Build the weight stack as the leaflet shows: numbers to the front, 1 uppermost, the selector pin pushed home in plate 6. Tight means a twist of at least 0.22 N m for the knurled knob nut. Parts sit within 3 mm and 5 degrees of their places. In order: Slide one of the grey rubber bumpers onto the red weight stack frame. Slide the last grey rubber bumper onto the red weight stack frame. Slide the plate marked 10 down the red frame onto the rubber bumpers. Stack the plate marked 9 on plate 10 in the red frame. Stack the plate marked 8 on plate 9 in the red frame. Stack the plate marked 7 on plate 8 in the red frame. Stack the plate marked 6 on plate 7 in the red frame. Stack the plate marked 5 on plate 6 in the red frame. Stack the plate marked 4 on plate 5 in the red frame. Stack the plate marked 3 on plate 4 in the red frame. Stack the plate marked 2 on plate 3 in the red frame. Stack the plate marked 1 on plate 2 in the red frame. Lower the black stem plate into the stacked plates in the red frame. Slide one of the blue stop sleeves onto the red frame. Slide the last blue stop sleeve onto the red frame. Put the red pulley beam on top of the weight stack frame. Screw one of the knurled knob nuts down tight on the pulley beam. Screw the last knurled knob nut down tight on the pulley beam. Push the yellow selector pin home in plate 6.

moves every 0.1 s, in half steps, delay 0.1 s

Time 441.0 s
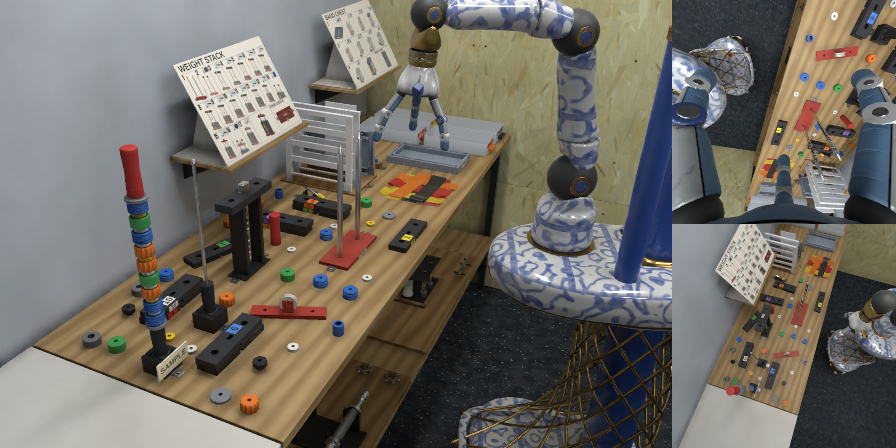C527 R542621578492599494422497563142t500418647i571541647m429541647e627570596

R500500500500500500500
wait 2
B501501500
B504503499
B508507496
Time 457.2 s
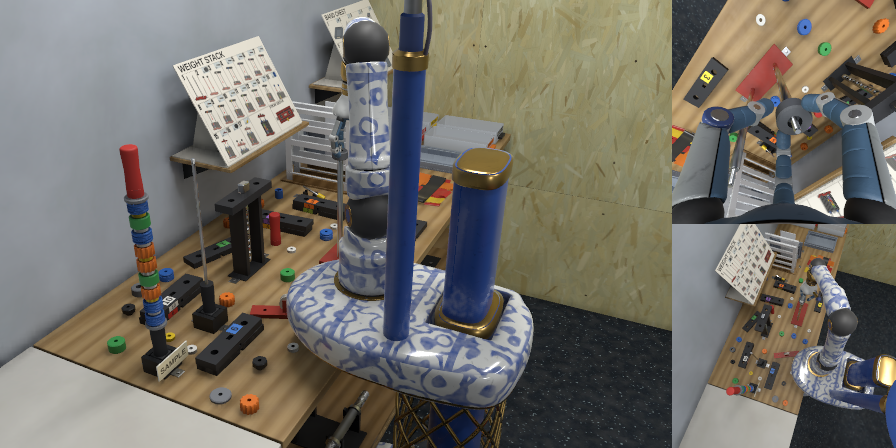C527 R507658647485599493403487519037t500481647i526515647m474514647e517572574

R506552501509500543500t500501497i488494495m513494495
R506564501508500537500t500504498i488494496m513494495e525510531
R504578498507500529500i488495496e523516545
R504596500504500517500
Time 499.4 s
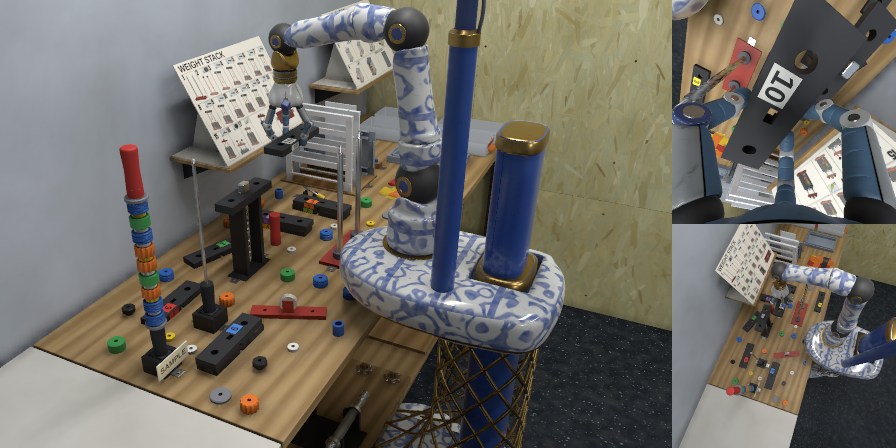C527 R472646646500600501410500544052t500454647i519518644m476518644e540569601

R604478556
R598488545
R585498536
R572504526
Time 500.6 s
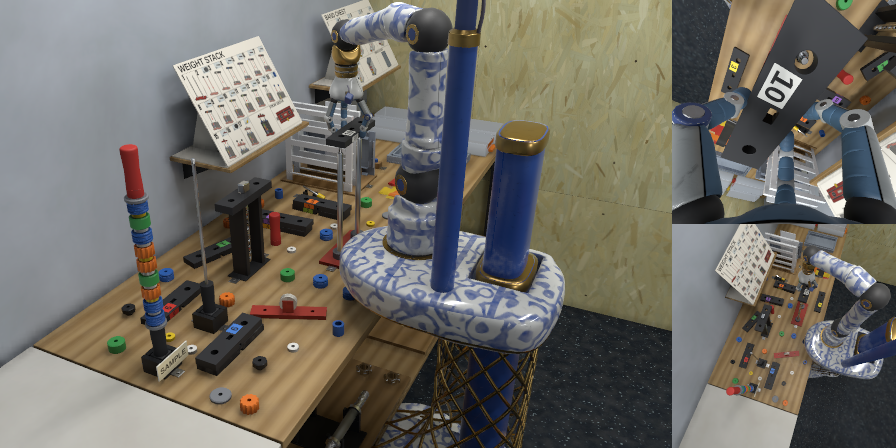C527 R508647662501600501410500544052t500454647i519518644m476518644e550569593

R498496502
R496500502t500534489i496476493
R496508504498498500500
R498516504
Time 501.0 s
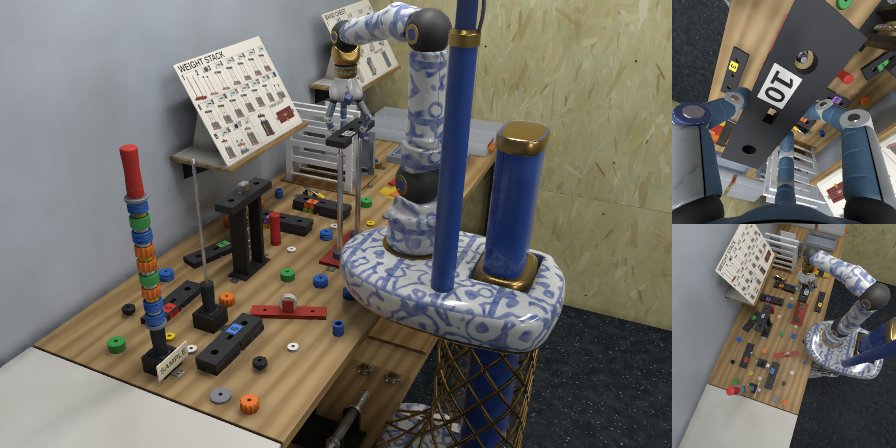C527 R507648662501600501410501544052t500454647i519518644m476518644e550569593

R500522502500498500500
R500522500
R500518498500500500500
R500512500
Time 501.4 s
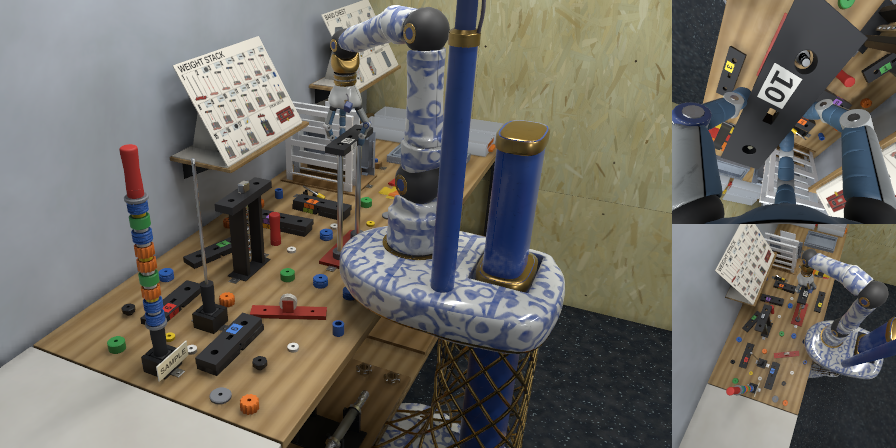C527 R507654662500600501410500543052t500454647i519518644m476518644e549569595

R500508500
R500502498
hold
hold
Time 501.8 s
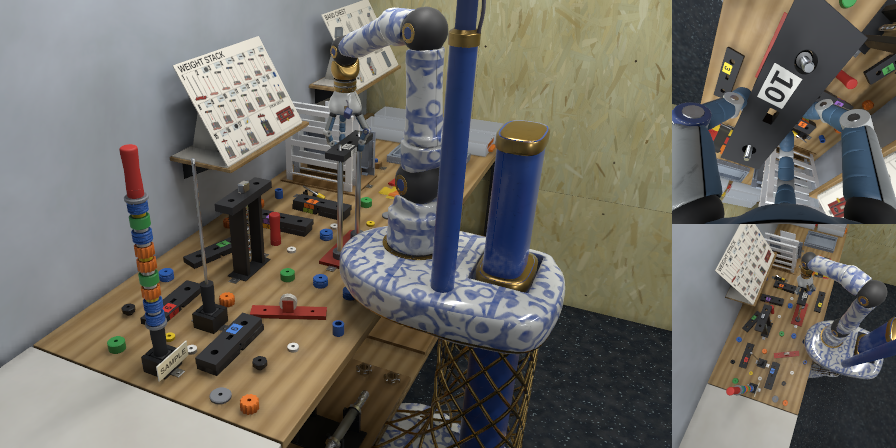C527 R507657663500600500410500543052t500454647i519518644m476518644e548569596

R502492500
hold
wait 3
R500490498
hold
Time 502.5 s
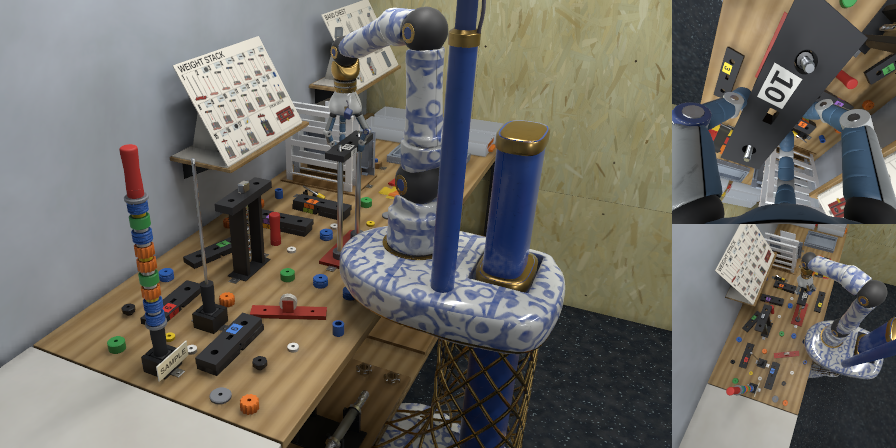C527 R507657663500600500410500543052t500454647i519518644m476518644e548569596

hold
hold
R500504500
R500516500
R500534498
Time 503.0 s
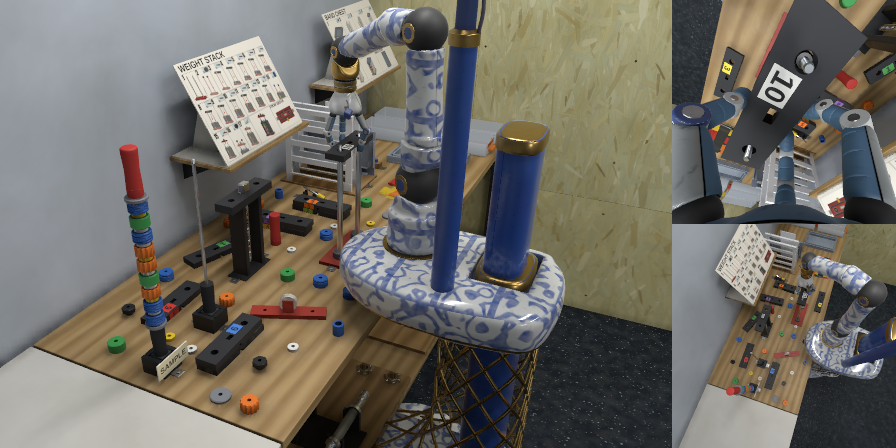C527 R507658662500600501410500543052t500454647i519518644m476518644e548569596

R500546498
R500562500
R500572500
R500578500
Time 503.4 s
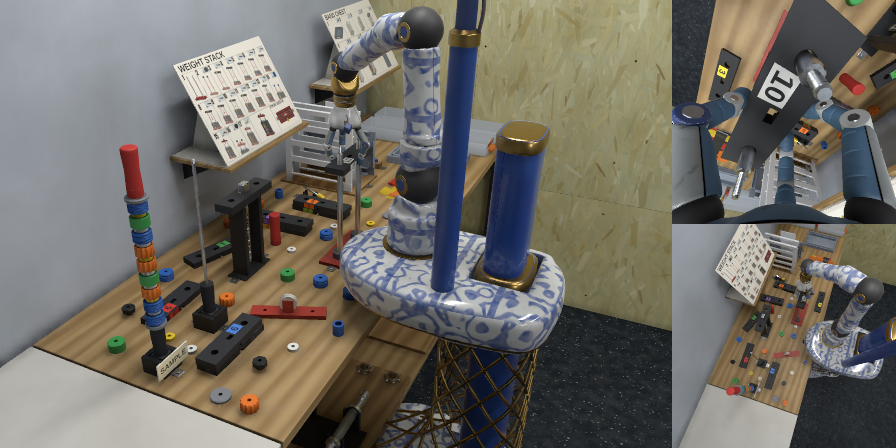C527 R507667662500600500410500543052t500454647i519518645m476518644e546569600

R500578500
R500578500
R500578500e476514556
R500578500
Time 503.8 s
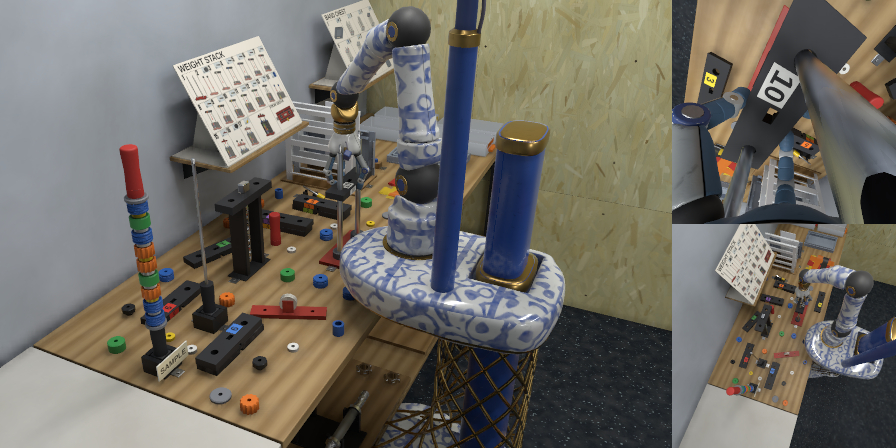C527 R507688662500600500410500543052t500453647i519518645m476517644e540571610

R500576500
R500576500
R500576500
R498574500
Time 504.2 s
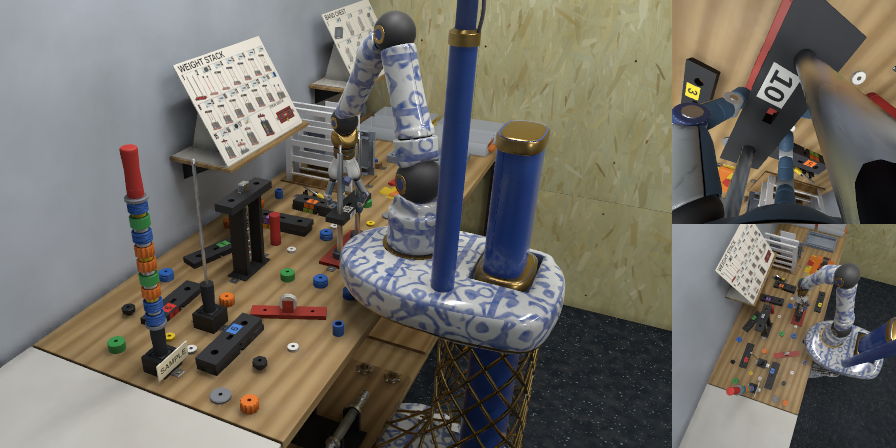C527 R507706662500600500410500544052t500453647i519517645m476517644e533576624

R498570500
R500560500
R500548500
R500532500
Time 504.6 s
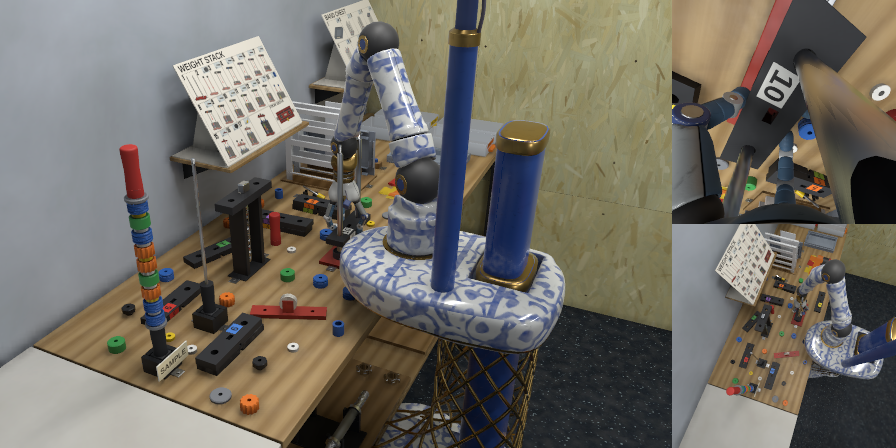C527 R507722662501600500410500543052t500453647i519517645m476517644e525584636

R500520500
R500510500
R498504500
hold
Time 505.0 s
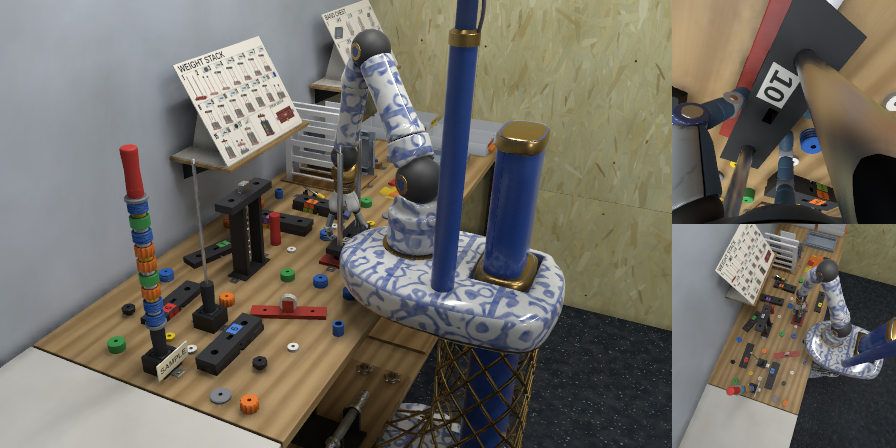C527 R507729662500600500410500543052t500453647i519517644m476517644e522588641

Ri497478494m504481495
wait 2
R500502500t500518496i497489497m503493498
Rt500501500i499500500m500500499
Rt500499500i501500500m499500500
Rt500499500i502500500m498500500
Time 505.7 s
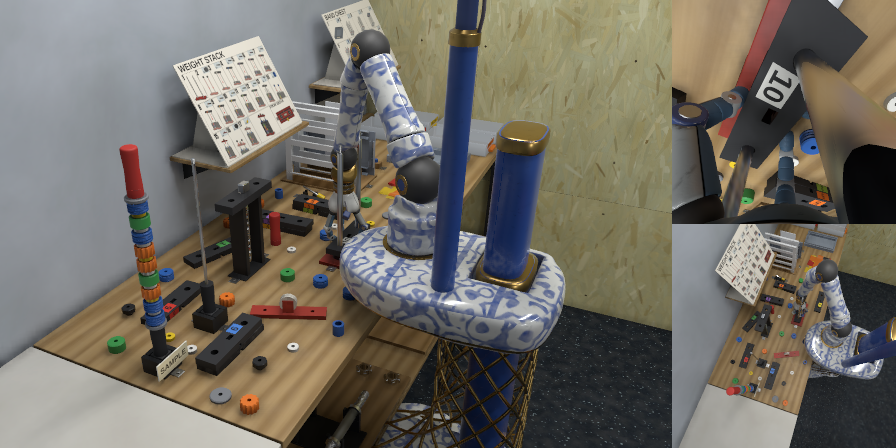C527 R507729662501600501410500543054t500451647i519518644m476518644e522589641

Rt500499500i503500500m497500500
Rt500499500i503501500m496501500
R500500498500500502500t500493500i516505502m485507502
Rt500491499i525510501m480508502
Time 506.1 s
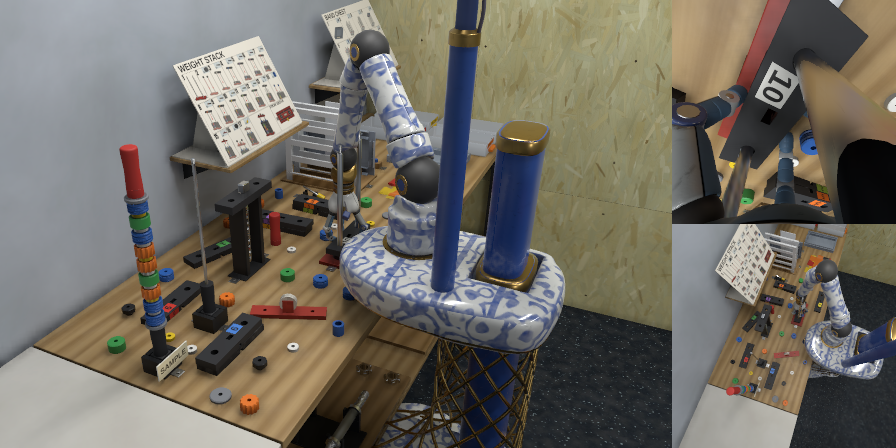C527 R507730662501600501410500543059t500449647i522519644m473519644e521589641

Rt500495500i519506502m486506502
Rt500501500m494502501
Rt500504500
Rt500505500
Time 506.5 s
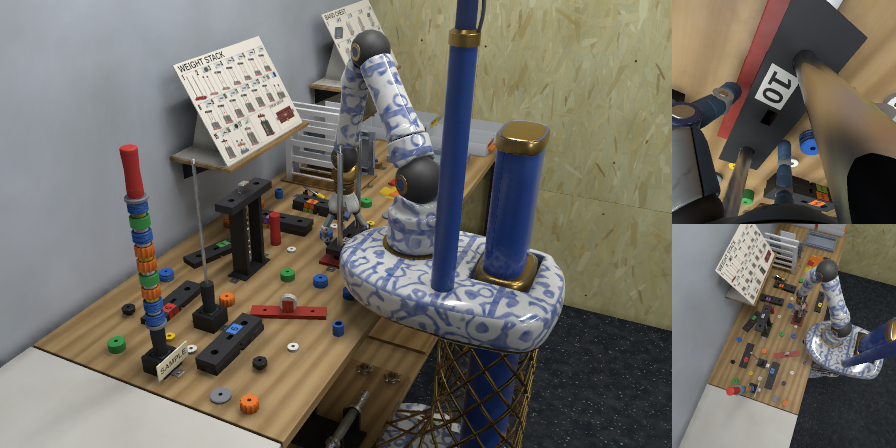C527 R507730662500600500410500543089t500443647i543526647m457526647e522589641

Rt500505500i500499500
Rt500504500
hold
R500496500t500494500i506503500m493503500
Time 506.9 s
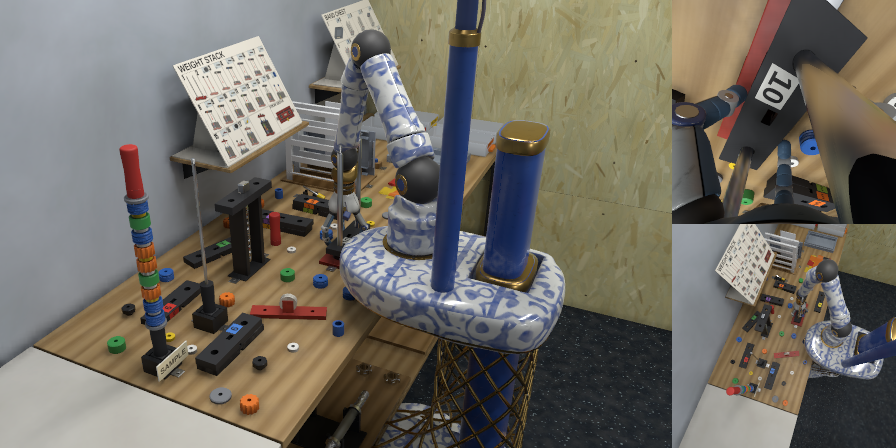C527 R507730662500600500410500543085t500449647i543525647m457525647e522589641

R502492500t500488500i511506500m489506500
R502480498t500484500i515508500m485508500
R502464498
R502442498
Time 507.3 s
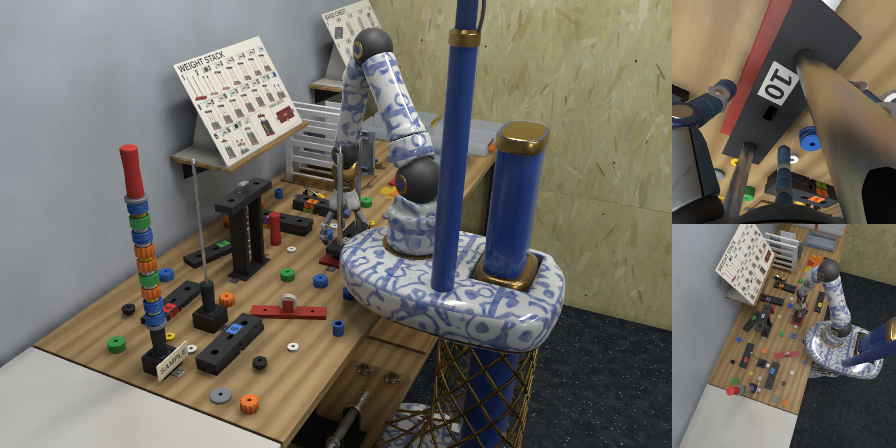C527 R507727662500600500410500543113t500435647i556532647m444532647e523587640

R504418498
R504394498
R502378498500500498500
R500370498
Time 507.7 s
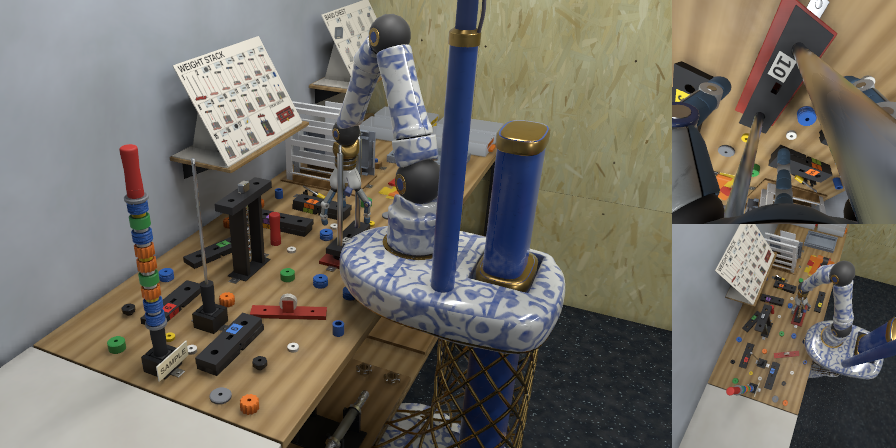C527 R508708662500600501410499543120t500432647i559533647m441534647e532578628

R502368498
R502368500
R502368500
R499374494498498500500
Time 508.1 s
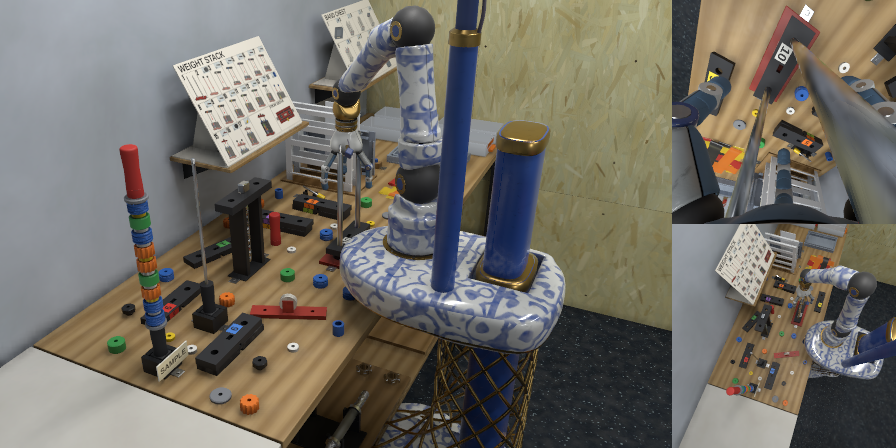C527 R508680662500600501410499543120t500432647i559533647m441534647e542570607

R494384483498492500500
R482406464498480500500
R468432440498464498500
R457464415498448498500
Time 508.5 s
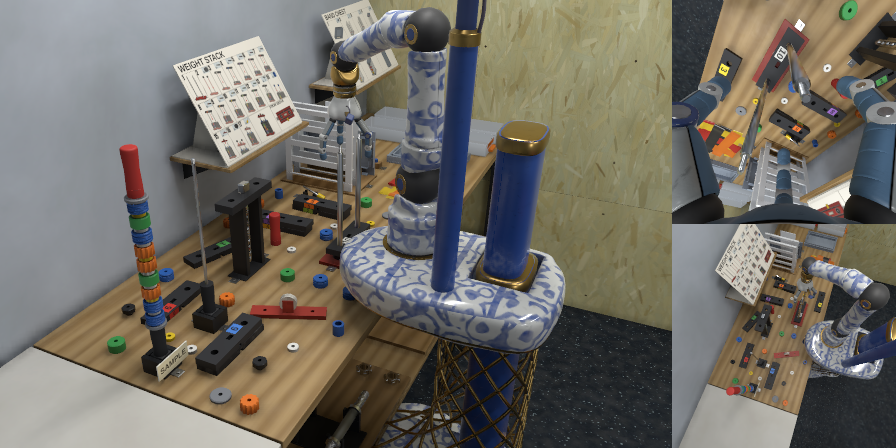C527 R505658656500600501406499534120t500432647i559533647m441534647e549568593

R449494398500438498500
R444516387500430500500
R444530385498424500500
R446536387496422500500
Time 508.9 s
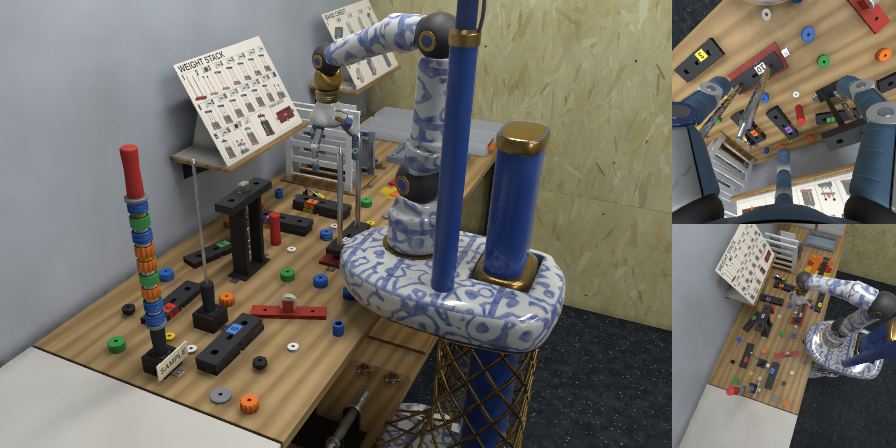C527 R495657635500600502401500488120t500432647i559533647m441534647e554569584

R446542385498422500500
R446544385498422500500
R446544385498422500500
R444542385498422500500
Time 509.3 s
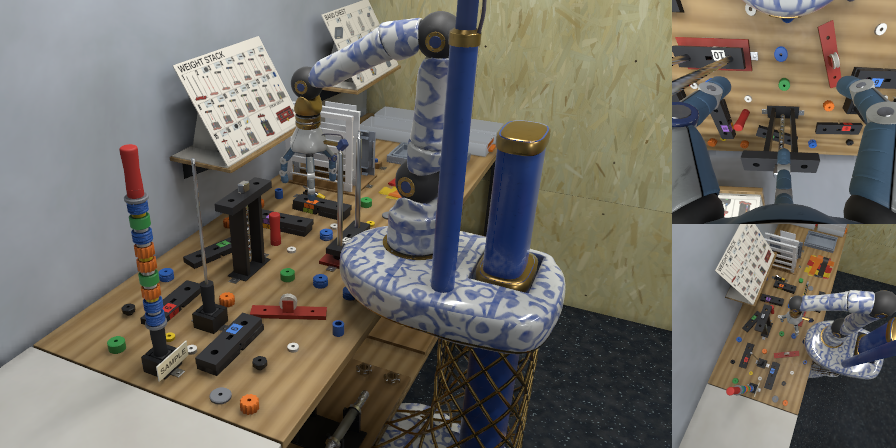C527 R484666611501600502423502437120t500432647i559533647m441534647e554569585

R445542383498422500500
R447544383496422502500
R446544385496422502500
R447544383498422500500
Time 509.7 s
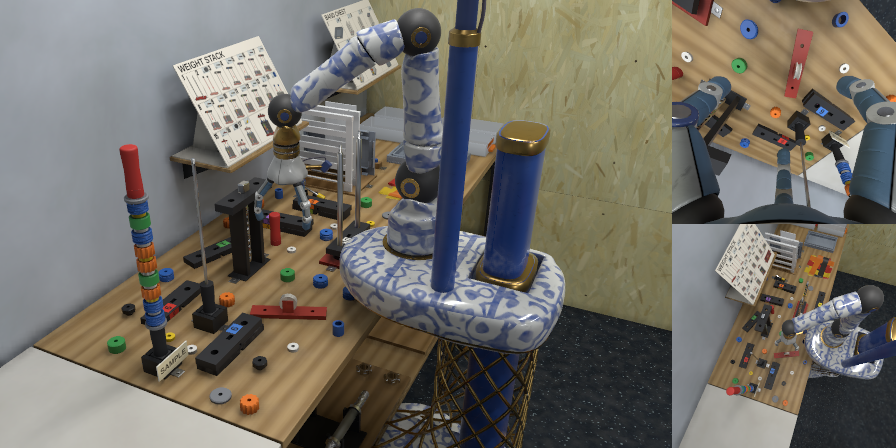C527 R472675587501600501469501405120t500432647i559533647m441534647e544569592

R447544383498422500500
R444548389496422502500
R445556399496422502500e382546515
R445570413498422502500
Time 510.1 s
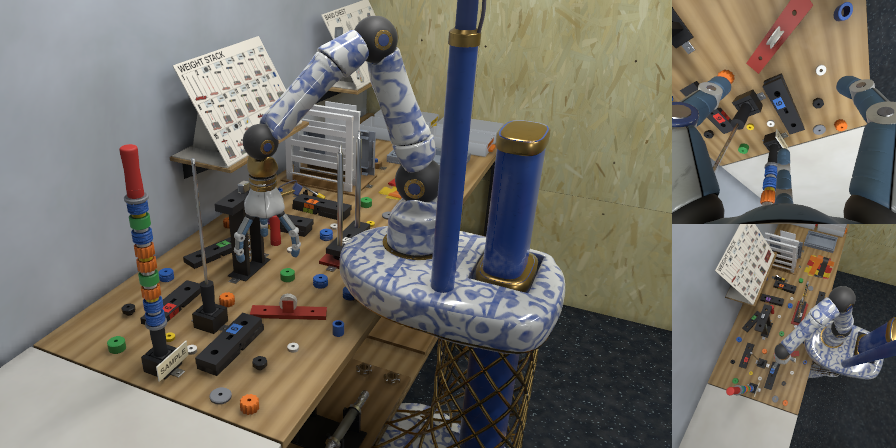C527 R461684564501600501525501403120t500432647i559533647m441534647e522573597

R443582431498422502500
R446592446498424502500
R449598456498428502500
R456598465500438502500
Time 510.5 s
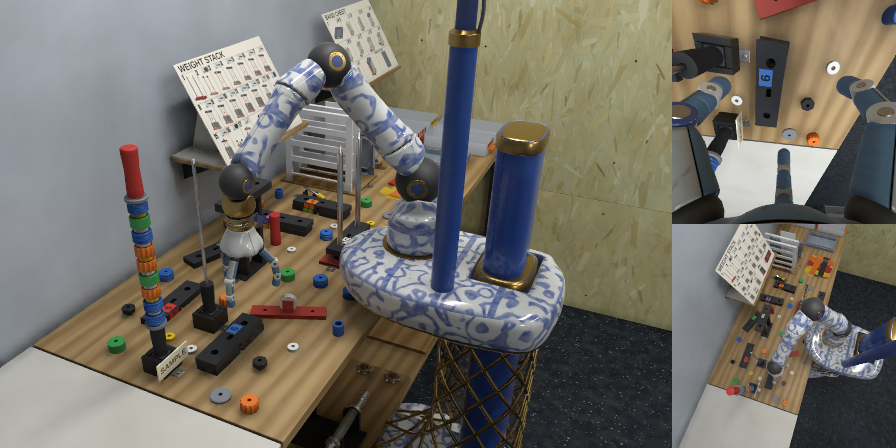C527 R450702550501600500572500431120t500432647i559533647m441534647e497587597

R467592474500452502500
R480576484498470502500
R491554493498486502500
R496532498
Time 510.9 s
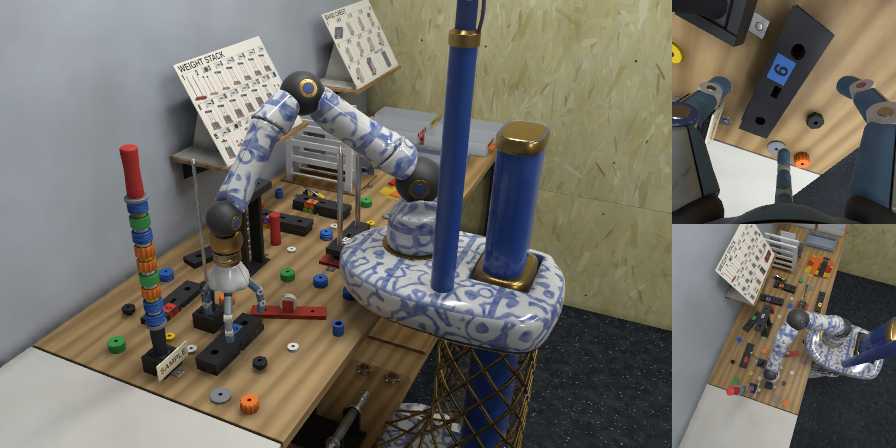C527 R444719546501600500590499456120t500432647i559533647m441534647e483602594

R500514500
hold
hold
R500500500
hold
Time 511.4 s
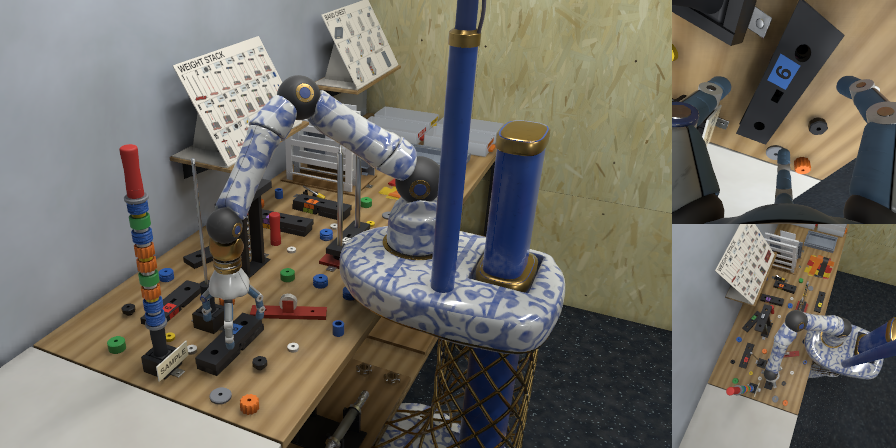C527 R444722545500600500590500456120t500432647i559533647m441534647e481604594

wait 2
R500502502
hold
R500500500
hold
R500500500t500504500i498500500m502499500
R500506500t500510500i493497500m507496500
R500514500t500512500i490495500m510495500
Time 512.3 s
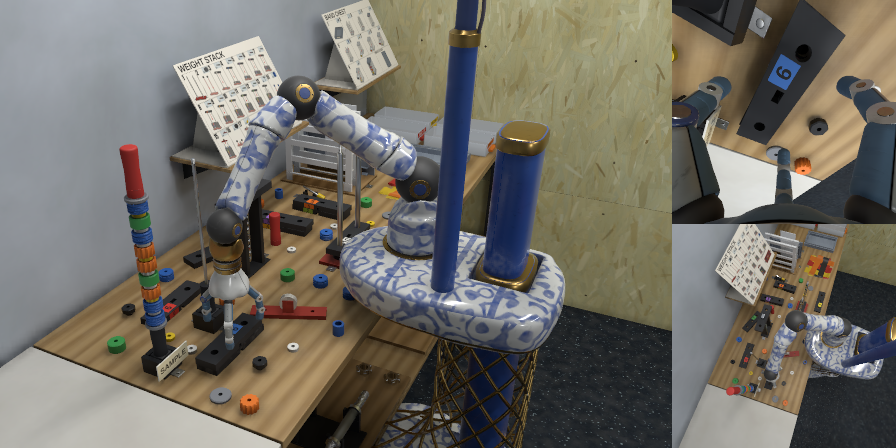C527 R444722545500600500590500456119t500433647i559533647m441534647e481604594

R500526500500498500500i490494500m510495500
R500532500t500505500i490494500m510494500
R500536500t500503500i490494500m510494500
R500534500t500504500i490494500m510494500
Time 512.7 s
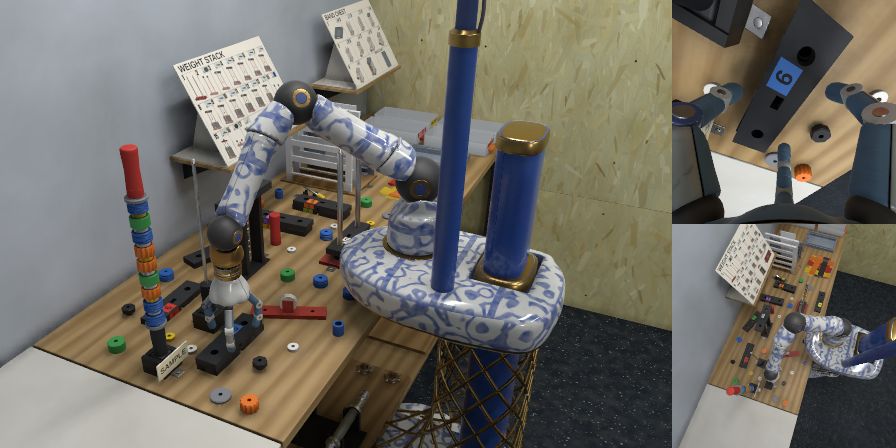C527 R444727546500600500590500457094t500445647i547527647m453527647e479607592

R500526500t500506500i490494500m510494500
R500518500t500508500i490494500m510494500
R498508502t500510500i490493500m498501500
Rt500512500i489493500
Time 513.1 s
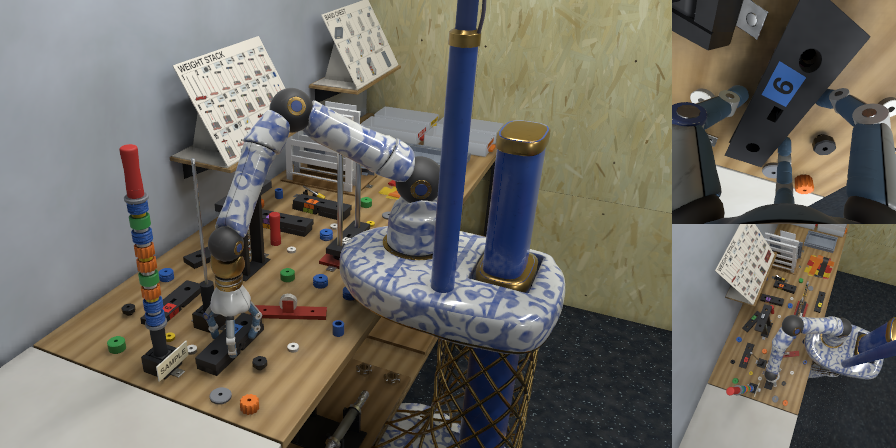C527 R444733545500600500590500457073t500451647i536522647m464522647e477610591

R496500502t500499499i489492499
Ri489490499
R496500500t500510498i490489496m513491497
R496500502t500523495i481484490m525485492
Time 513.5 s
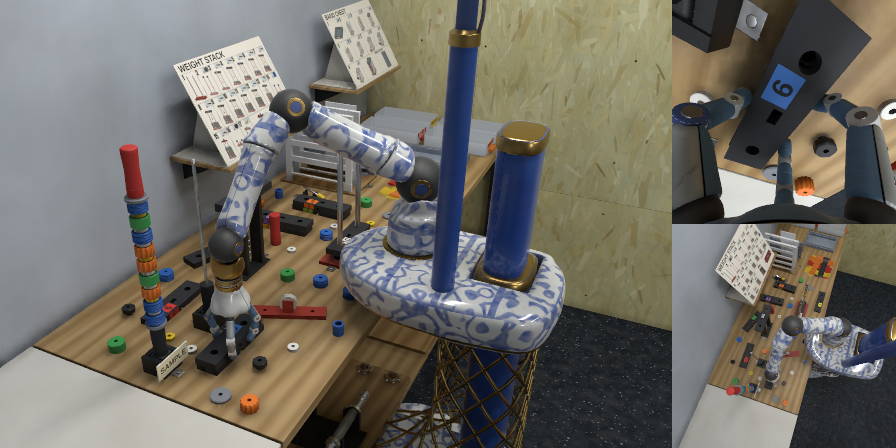C527 R444733546500600500590500457070t500453646i529522648m460524647e477611591

Rt500530492i473479484m531481488
Rm522482491
Rt500531490i481477488m514481493
Rt500529491i487476490m509480494
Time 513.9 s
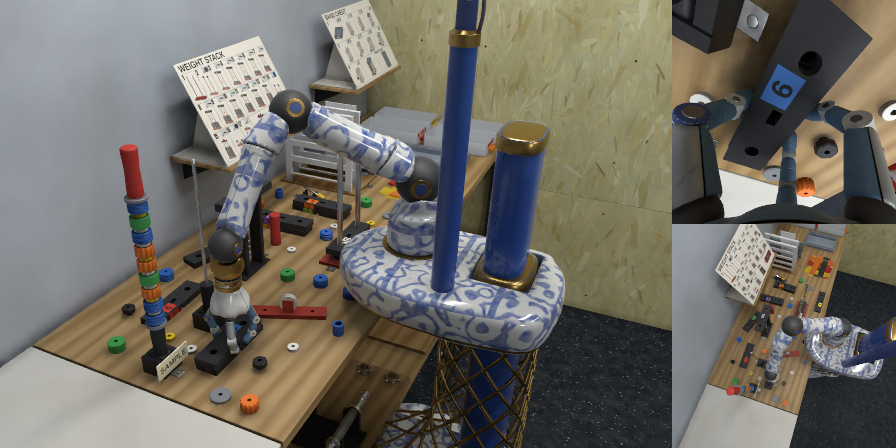C527 R444734546500600500590500457051t500457646i518521644m478521643e476611591

Ri488475491m509479494
hold
Ri490475491m509479494
hold
Ri492474491m507479494
hold
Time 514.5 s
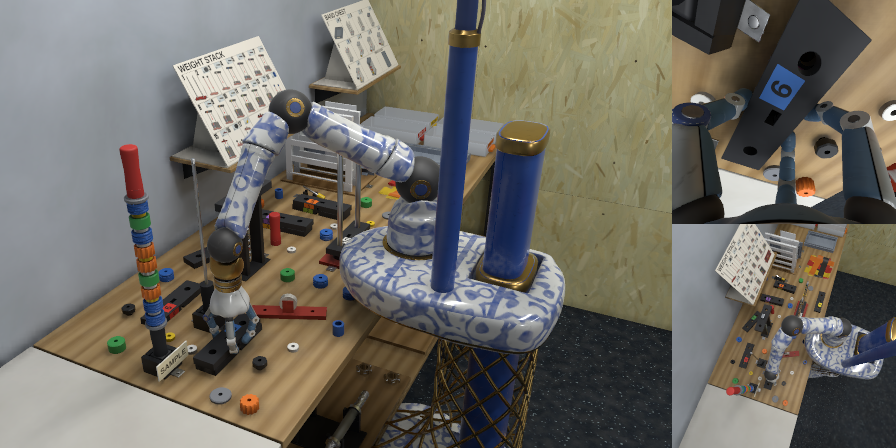C527 R443734546501600500590499457051t500456646i517520644m477520644e476611591

hold
Ri493474491m505479494
Ri494474492
Ri495473492m504479495
hold
Ri496474492m503479495
hold
Ri496475493m502478495
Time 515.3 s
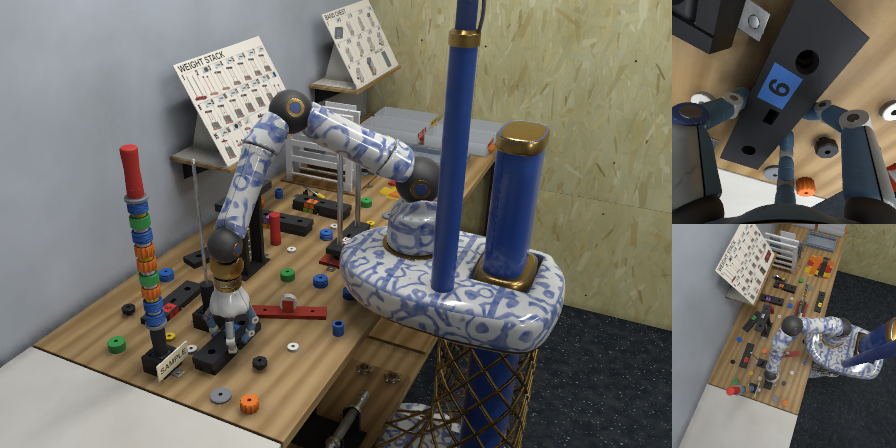C527 R443734546500600500590499457051t500454646i518518644m477517644e476611591

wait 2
R500496500
R500494500
R500492500
R500490500
R500488500
R500486500
R500484500
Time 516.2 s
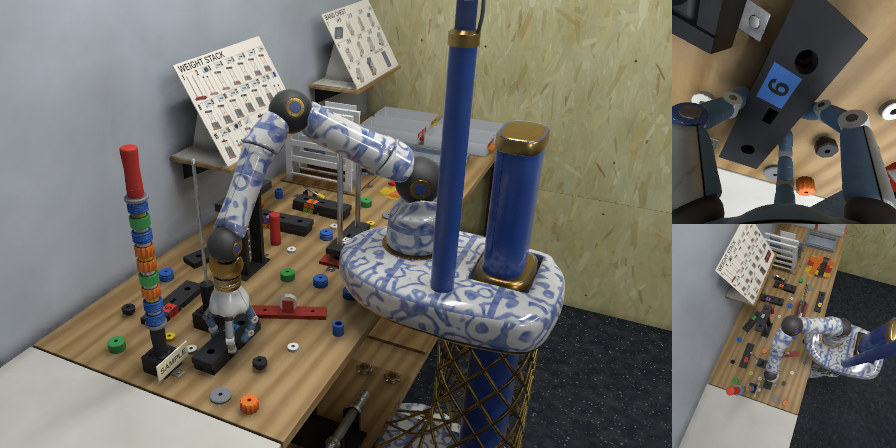C527 R443733546501600500590499457051t500453647i517517645m476516645e477611591

hold
R500488500
R502488500m502480495
hold
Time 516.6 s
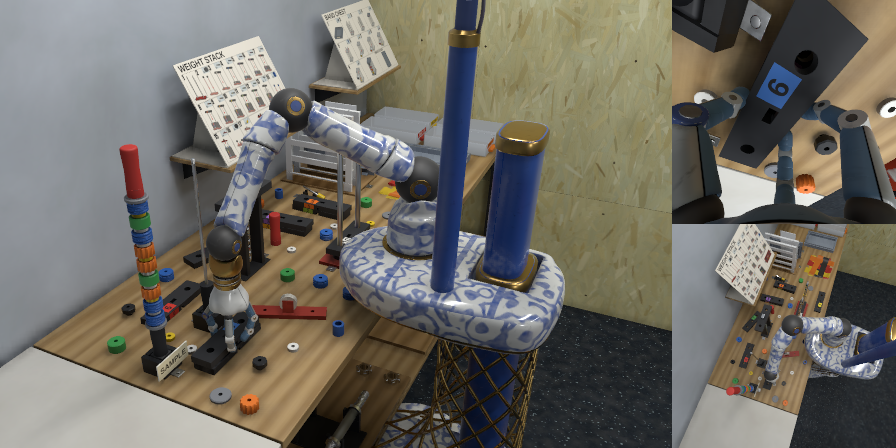C527 R443732546501600500590499457051t500453647i517517645m476516645e477610592

R502484502
R500484502
R500488500502500502500
hold
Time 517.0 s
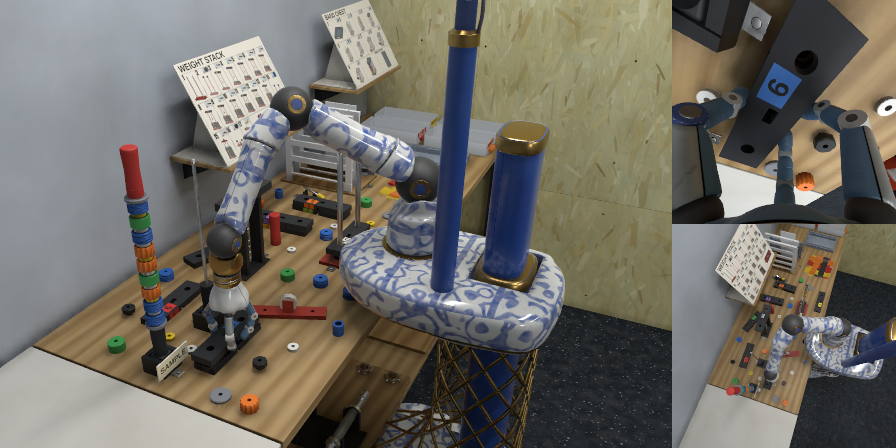C527 R443731546501600500590499457051t500453647i517517645m475516645e477609592

hold
R500484502500500502500
R502476502
R504466502500504502500
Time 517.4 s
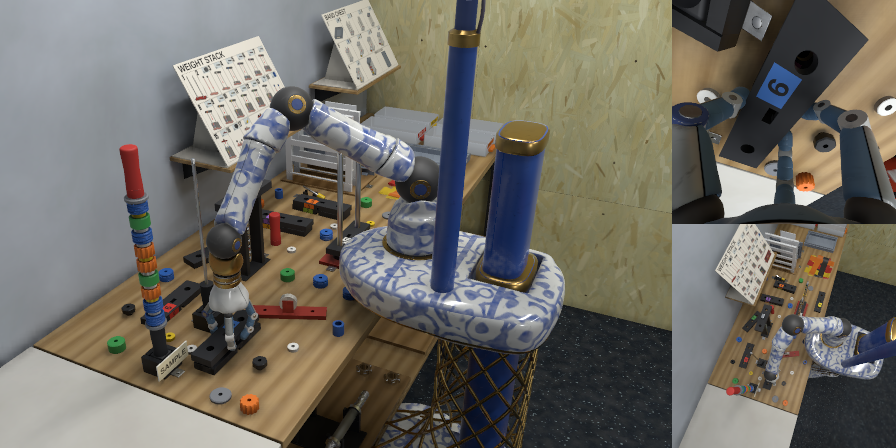C527 R443731546500600500590500457051t500453647i517517645m475516645e478609592

R509458507500508502500
R517446514500514502500
R524436523502524500500
R533424532502536500500
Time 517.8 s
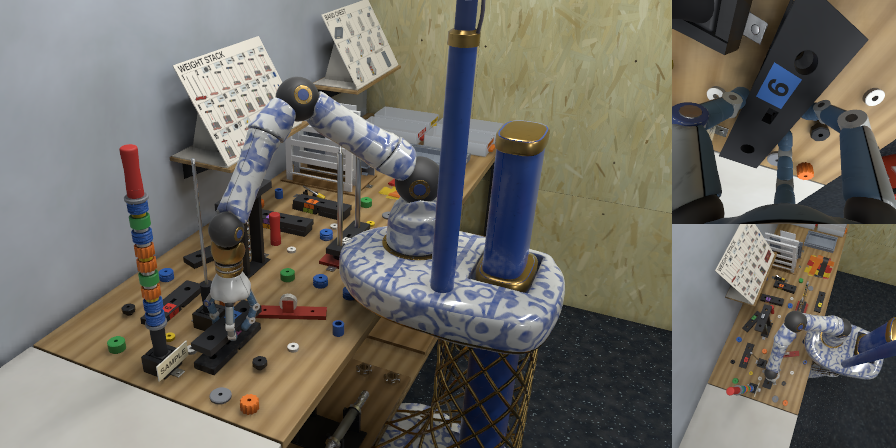C527 R445723547500600500588500452051t500453647i517517645m475516645e481603594

R542416541500544502500
R551410550500554502500
R558408559500564500500
R563408563500570500500
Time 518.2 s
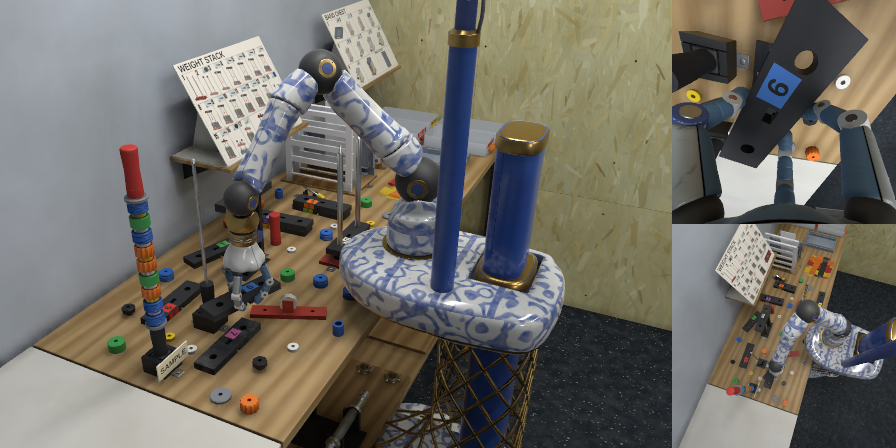C527 R453708555499600500568501427051t500453647i517517645m475516645e495588598

R565410566500572500500
R567410566502574498500
R567410566502574498500
R567410566500574500500
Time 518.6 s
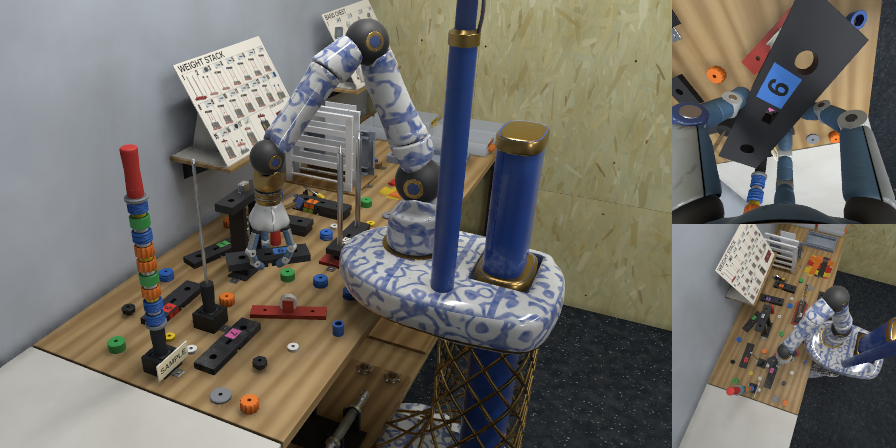C527 R466690569499600500523500403051t500453647i517517645m475516645e521574599

R567408566500572500500
R567408568502572498500
R565410568502574498500
R560412571500574500500
